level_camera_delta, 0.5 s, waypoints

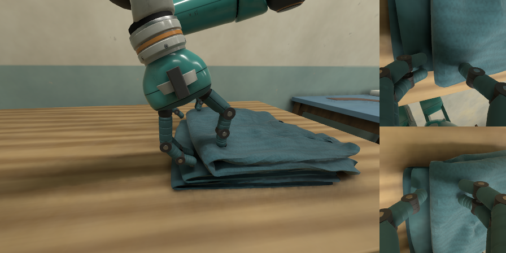R -3 119 402, 41 91 6, 89 -42 17, 41, tips 0 -30 146, 12 29 147, -12 29 146. L 25 122 188, 37 93 6, 91 -38 17, 42, tips 0 30 145, 12 -29 146, -12 -28 146. Base. Head -30 24. Camera 197, 0 41 91, 100 0 0

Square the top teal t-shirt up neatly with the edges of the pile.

R499512500500500498501t500500500i500500500m500500500 L501512500500500498501t500500500i500500500m500500500 E501499
